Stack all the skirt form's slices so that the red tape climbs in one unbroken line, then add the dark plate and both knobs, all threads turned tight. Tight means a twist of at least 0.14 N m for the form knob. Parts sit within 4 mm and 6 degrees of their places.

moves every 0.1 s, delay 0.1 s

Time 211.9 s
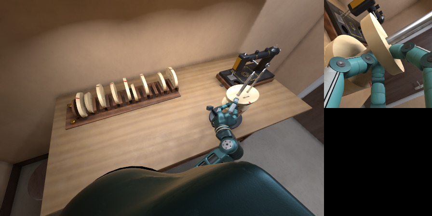C554 R583623348559494581569452446008t500494652i522513652m495503651e512644257 E464554

R499509498496500502500t500481501i501500500m483510502
R499507498496500503500t500479502m482510503
R499505498495500503500t500484502m484509503
R500503499494500503500t500494501m493504501
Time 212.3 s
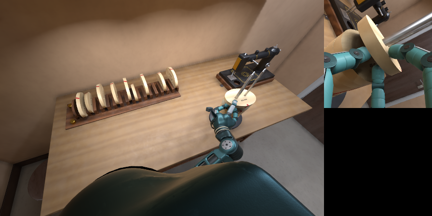C554 R583627348559499581571452449030t500477652i522513652m482510652e512644257 E464554

R500503500494500503500t500501500m499501500
R499501500494500504500m502499500
R499500499493500504500t500503500
R498499497492500505500
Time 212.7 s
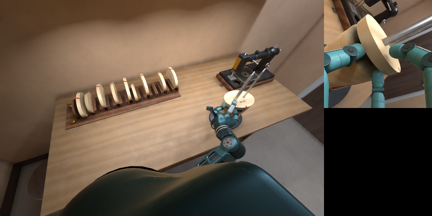C554 R583628347558509581573451453038t500472652i523513652m476514653e513643259 E464554

R496498495491500506500
R495498494491500507500
R496500494492500506500
R498506496495500504500
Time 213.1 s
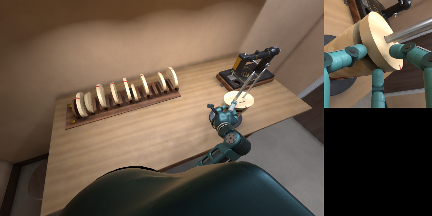C554 R582628345557524579577451459036t500474653i523513652m477513653e517642261 E464554

R499512499
R501514501
R502512503
R501507502
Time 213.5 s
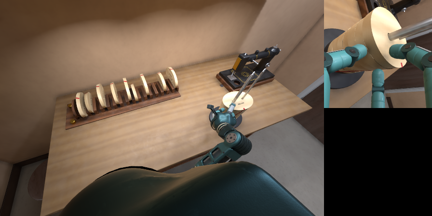C554 R581632345556529577579452461036t500474653i523513652m477513653e517642261 E464554

hold
hold
hold
R492493492500499499500
R481487486499498496500
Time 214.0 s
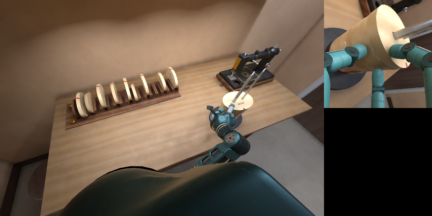C554 R581634345556529577579452461036t500474653i523513652m477513653e516642261 E464554

R465491493497495487500
R452499505496491477500
R444503511495487471500
R441503511494486469500
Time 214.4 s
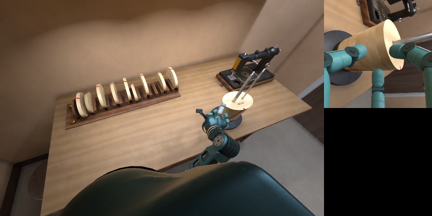C554 R568631343555522581571437469036t500474653i523513652m477513653e507645257 E464554

R441501510494485469500
R443500509494484469500
R445501509494484469500
R445502509494484469500
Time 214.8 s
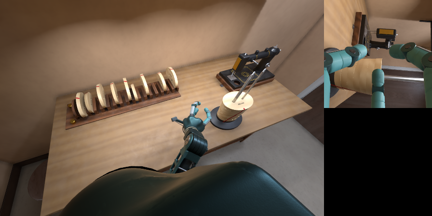C554 R543631348543507590540409488036t500474653i523513652m477513653e494647248 E464554

R446501510495484470500
R447501510496483470500
R447502509496483470500
R447503508497483470500
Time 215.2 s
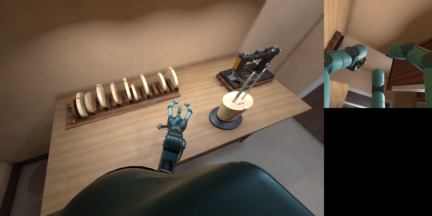C554 R519631352521499598497400500036t500474653i523513652m477513653e491647241 E464554

R447503508498483469500
R447504506498483469500
R447504505498483470500
R447504503498483470500
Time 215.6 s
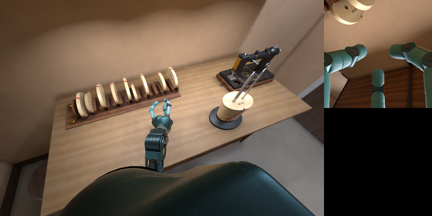C554 R495632355495499600453412497036t500474653i523513652m477513653e491647238 E464554

R447503502499483469500
R447504501500483469500
R447504501501484469500
R446504501501484469500
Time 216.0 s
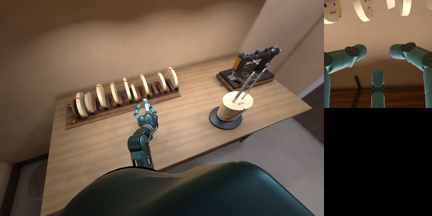C554 R472634356472508596421441482036t500474653i523513652m477513653e492647241 E464554

R444504500501484469500
R443504500502485468500
R442505499503486468500
R441505498503486468500
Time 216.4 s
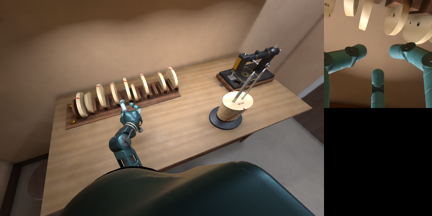C554 R448637355459523588409482462036t500474653i523513652m477513653e488647248 E464554

R439506498503486468500
R438506497503487468500
R438507496503487468500
R439507494503487468500
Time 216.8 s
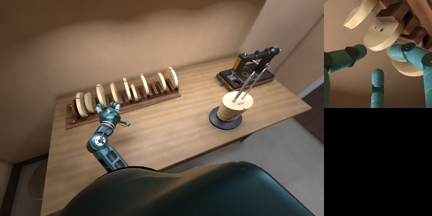C554 R422640354457540581421526445036t500474653i523513652m477513653e478645256 E464554

R441506493504487468500
R445505492504488470500
R456503493504490475500
R468502494503492482500
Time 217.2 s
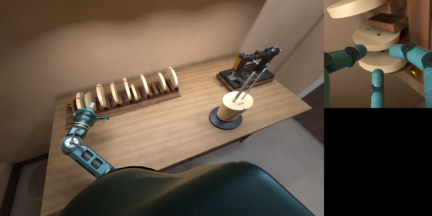C554 R397643351465554577452561436036t500474653i523513652m477513653e462640262 E464554

R483501496501496490500
hold
hold
hold
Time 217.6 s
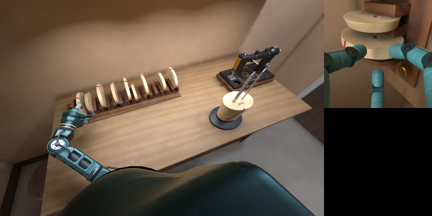C554 R388643349470558576469569435036t500474653i523513652m477513653e456637263 E464554

hold
hold
R500500501
hold
hold
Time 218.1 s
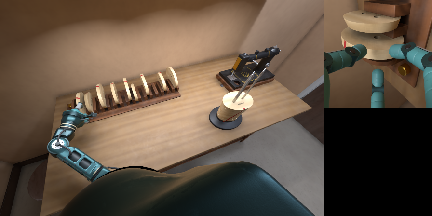C554 R388643349470558576468569435036t500474653i523513652m477513653e456637263 E464554

hold
R497504506500499500500
R495509512
R495510513
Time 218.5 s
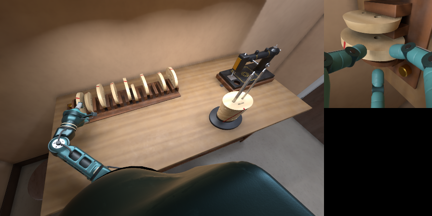C554 R387644351469558576469569435036t500474653i523513652m477513653e456637263 E464554

R495509511
R496508510
R497506509
R498504505
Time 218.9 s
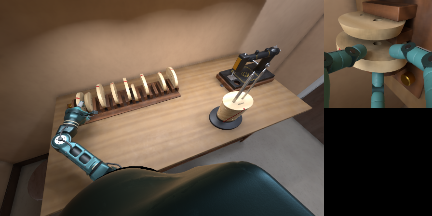C554 R385648356469558576469569435036t500474653i523513652m477513653e454635266 E464554

hold
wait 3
Rt500503500i498499500m503498500
Rt500505500i496498500m505497500
Rt500505500
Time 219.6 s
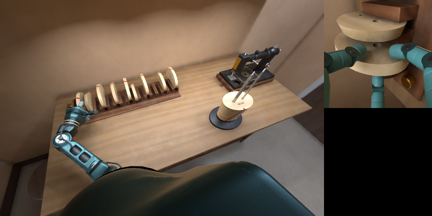C554 R385649357469558576469569435036t500474653i523513652m477513653e453635267 E464554

R501500500500499500500t500505500i496498500m505497500
Rt500505500i496498500m501499500
R501500501t500501500i496498500
R501500501500499500500i496498500
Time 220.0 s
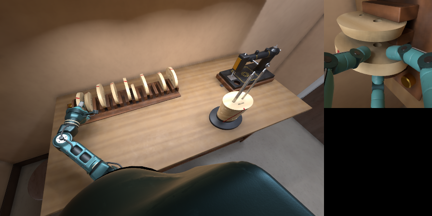C554 R385649357468557576469569435026t500480653i518511652m481511654e454635267 E464554

Ri496497500
R501500500500498501500i495497500
R502500501500497501500t500505498i494497497m508495496
R502500501500497501500t500515493i483490489m520488489
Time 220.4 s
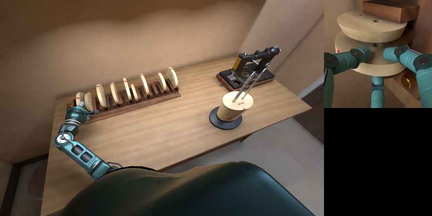C554 R385649357467557575470569434024t500480653i515509653m480512654e455636267 E464554

R502500502500496501500t500522488i475485481m530483480
R503500502500496502500t500524485i470483475m537479473
R503499501500497502500t500514492i479488484m531482480
R502500500500498501500t500510494i482489486
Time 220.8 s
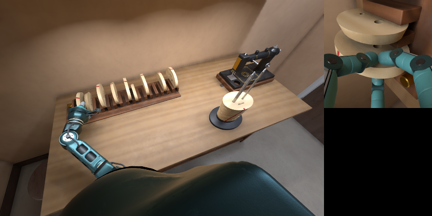C554 R386649358462557573473568432010t500493647i507504649m479512653e457637267 E464554

R501500500500499500500t500509495
Rt500512493i479488483m535480476
R501498500t500511493i480488484m534480477
R504493494501500501500t500509495i482490486m532482480
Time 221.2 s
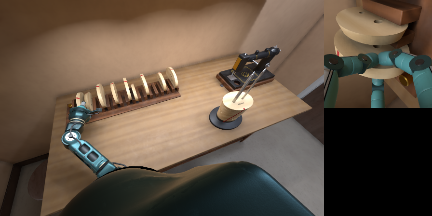C554 R386649358460557572473568432010t500493647i507504649m479512653e458637266 E464554

R507486486503500501500t500510493i480489484m534481478
R511477477506500502500t500513491i477487481m537479474
R513471469507499503500t500512492i478488482m536479475
R515465463509499504500t500509495i482490487m532481480
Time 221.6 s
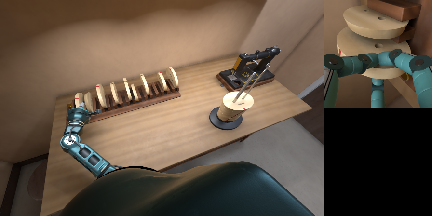C554 R389644352459553574472570434009t500493647i507504648m478512654e462640262 E464554

R519461462510501504500t500511493i479488483m535480476
R533462474509505507500t500514491i476486480m538478472
R548466490507509512500t500517488i474485476m541476468
R559469503506512514500
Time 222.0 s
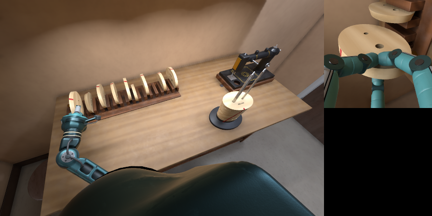C554 R398628339458541581466576444009t500493647i506504648m478512654e471644254 E464554

R563472509505514515500
R564474513505514515500
R563476515505513515500
R564478516505512515500
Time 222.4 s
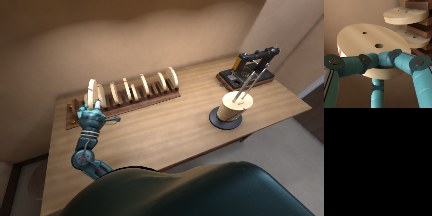C554 R424616342466526590442569458009t500494647i506504648m478512654e480646250 E464554

R564479517505512515500
R565481516505513515500
R565482515505513515500
R566483512505513515500
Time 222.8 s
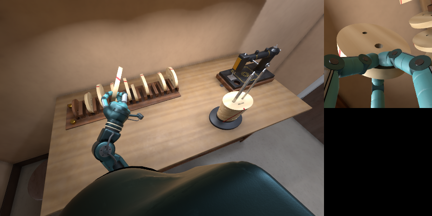C554 R452607349478514597422556474009t500494647i506504648m478512654e486647249 E464554

R566483509505514515500
R567483506506514515500
R567482504507515515500
R567482502507515515500
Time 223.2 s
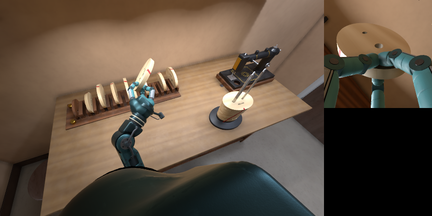C554 R481599353494504600408538493009t500494647i506504648m478512654e488647249 E464554

R566480501508515516500
R566479500509514515500
R565478500509514515500
R566478501509513514500
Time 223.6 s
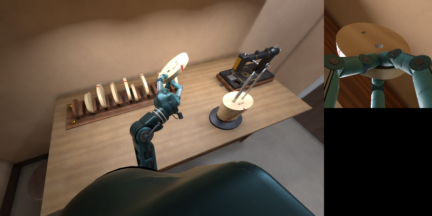C554 R510591353515494599403516516009t500494647i506504648m478512654e490647256 E464554

R566477501510512513500
R566478499510511512500
R566480497509510513500
R567484496509509513500
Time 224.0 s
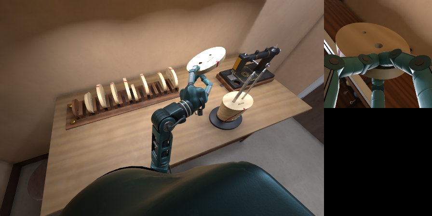C554 R538581353534485593406494533009t500494646i506504648m478512654e496643269 E464554

R568488495508508514500
R568496493507508516500
R564503492506508518500
R552507492505507516500
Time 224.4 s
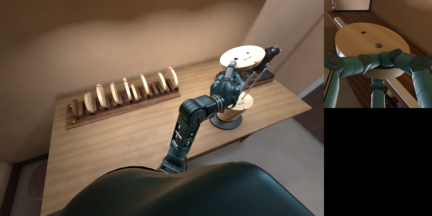C554 R567576350548483586414471542009t500494646i506504648m478512654e509638278 E464554

R537507493503505513500
R519505496501503507500
hold
hold
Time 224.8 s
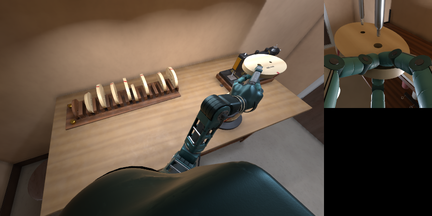C554 R584579347557489582425453546009t500494646i506504648m478512654e518634281 E464554

hold
hold
hold
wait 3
R500501501501500499500
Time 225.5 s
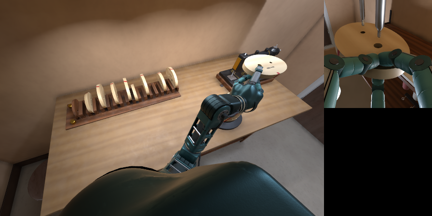C554 R584579348557489582425453547009t500494646i506504648m478512654e518634281 E464554

R500504502501500497500
R500508502
R500510501
R500511500
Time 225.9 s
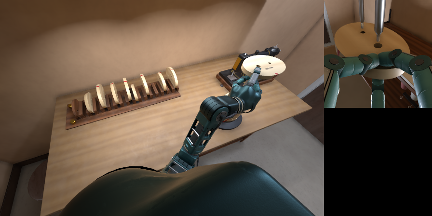C554 R584582348557488582424455546009t500494646i506504648m478512654e517635279 E464554

R500512499
R500514499
R500519499
R500529500
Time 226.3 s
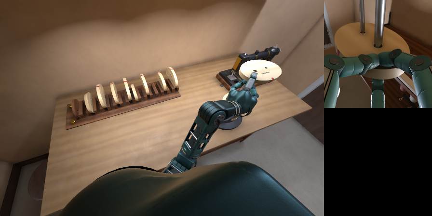C554 R584588348557487581424455546009t500494646i506504648m478512654e514638276 E464554

R500540500
R499549500
R499552499
R499546499
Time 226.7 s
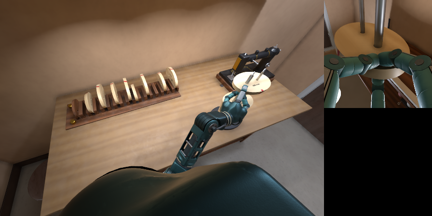C554 R584606348557488581424455546009t500494646i506504648m478512654e508642267 E464554

R500535500
R500520500
hold
hold
